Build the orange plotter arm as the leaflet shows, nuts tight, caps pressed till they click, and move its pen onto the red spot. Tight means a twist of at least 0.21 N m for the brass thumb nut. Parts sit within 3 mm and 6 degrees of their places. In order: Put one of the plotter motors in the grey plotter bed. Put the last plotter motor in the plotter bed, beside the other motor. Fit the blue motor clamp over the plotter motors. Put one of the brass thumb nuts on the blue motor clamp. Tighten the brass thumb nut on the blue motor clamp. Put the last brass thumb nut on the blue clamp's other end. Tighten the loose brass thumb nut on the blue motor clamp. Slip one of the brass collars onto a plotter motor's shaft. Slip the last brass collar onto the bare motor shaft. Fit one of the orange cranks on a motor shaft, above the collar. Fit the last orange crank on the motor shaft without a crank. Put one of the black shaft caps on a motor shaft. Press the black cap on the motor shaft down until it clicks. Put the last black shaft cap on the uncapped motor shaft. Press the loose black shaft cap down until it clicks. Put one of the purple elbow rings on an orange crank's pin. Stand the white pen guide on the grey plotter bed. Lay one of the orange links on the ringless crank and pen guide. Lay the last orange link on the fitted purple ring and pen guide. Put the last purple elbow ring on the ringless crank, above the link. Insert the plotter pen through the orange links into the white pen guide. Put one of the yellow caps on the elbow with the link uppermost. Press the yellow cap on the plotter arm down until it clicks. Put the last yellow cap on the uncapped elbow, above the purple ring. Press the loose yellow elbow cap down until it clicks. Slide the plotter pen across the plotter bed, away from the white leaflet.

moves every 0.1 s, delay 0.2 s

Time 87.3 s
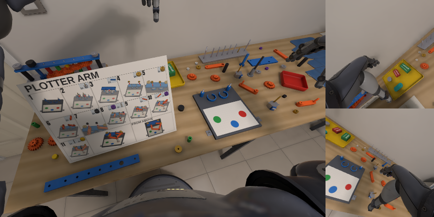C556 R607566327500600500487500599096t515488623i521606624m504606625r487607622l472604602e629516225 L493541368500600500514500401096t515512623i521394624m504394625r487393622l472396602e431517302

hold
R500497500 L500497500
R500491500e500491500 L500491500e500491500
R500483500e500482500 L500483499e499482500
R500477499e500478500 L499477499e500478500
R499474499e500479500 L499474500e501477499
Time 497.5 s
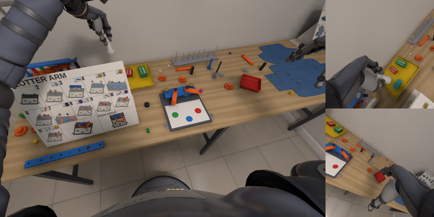C556 R607566327500600500487500599096t515488623i521606624m504606625r487607622l472604602e629518226 L443572381503600502491502400012t515469624i523442625m506441625r490457556l478458551e398558296

L560501510497511499500e543494520
L558502508497510499500
L555505504498510499500
L550512494499509500500
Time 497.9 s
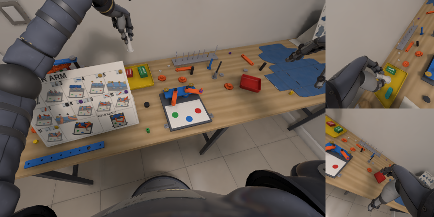C556 R607566327500600500487500599096t515488623i521606624m504606625r487607622l472604602e629518226 L467572384505600496475498403012t514469624i523442625m506441625r490457556l478458551e414556304

L545520484500508500500e515505504
L542528476501507500500e504511500
L539531471502506500500e502520498
L538533468502506501500
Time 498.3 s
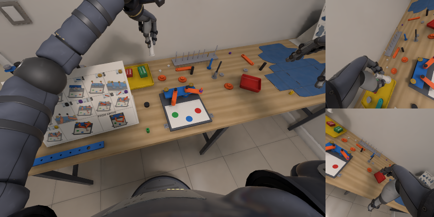C556 R607566327500600500487500599096t515488623i521606624m504606625r487607622l472604602e629518226 L490578382504600493462495408012t514469624i523442625m506441625r490457556l478458551e427556308

L538533468501507501500
L538533469501507500500t501486496m500508496
L538533469502506500500
L538532468502506500500
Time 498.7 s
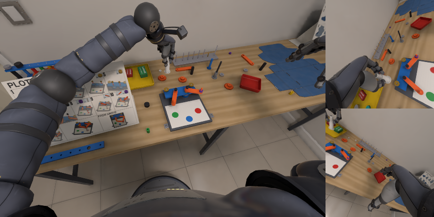C556 R607566327500600500487500599096t515488623i521606624m504606625r487607622l472604602e629518226 L507592369502600495453497412012t514469624i523442625m506441625r490457556l478458551e430565307

L538532468501506500500
L538533469501506501500
L538532470502506501500e520501501
L532528474502506500500e515489504
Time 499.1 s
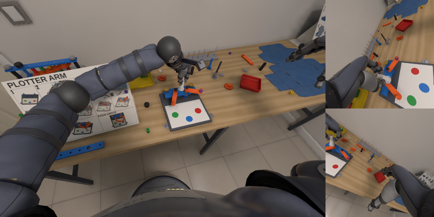C556 R607566327500600500487500599096t515488623i521606624m504606625r487607622l472604602e629518226 L524607355501600498445499417012t515469624i523442625m506441625r490457556l478458551e436573306

L523523480501504500500e512489503
L512516488500502500500e508496501
L504509496e503500500
L501504499
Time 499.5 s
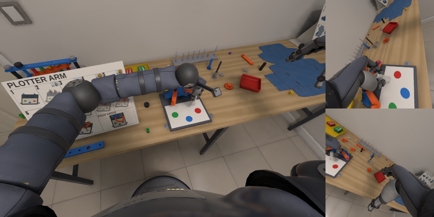C556 R607566327500600500487500599096t515488623i521606624m504606625r487607622l472604602e629518226 L538620343500600500438500422012t515469624i523442625m506441625r490457556l478458551e444572307

hold
hold
hold
hold
L499504500
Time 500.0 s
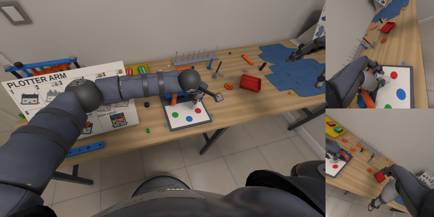C556 R607566327500600500487500599096t515488623i521606624m504606625r487607622l472604602e629518226 L540622342500600500437500422012t515469624i523442625m506441625r490457556l478458551e445572307

L498508499
L497512498
L497515498501500500500
L498515498
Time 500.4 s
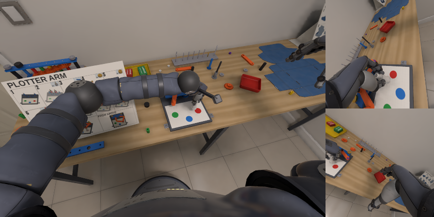C556 R607566327500600500487500599096t515488623i521606624m504606625r487607622l472604602e629518226 L539625342500600500437500422012t515469624i523442625m506441625r490457556l478458551e445573306

L499513499
L499509500
L500504500
hold
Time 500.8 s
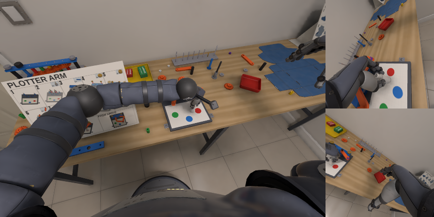C556 R607566327500600500487500599096t515488623i521606624m504606625r487607622l472604602e629518226 L539631341500600501437500422012t515469624i523442625m506441625r490457556l478458551e444576305

hold
Lt501489497i500504499m499506498
Lt500496499i500501499m500502499
Lt500501500i500499500m500499500
Lt500502500i499498500m500498500
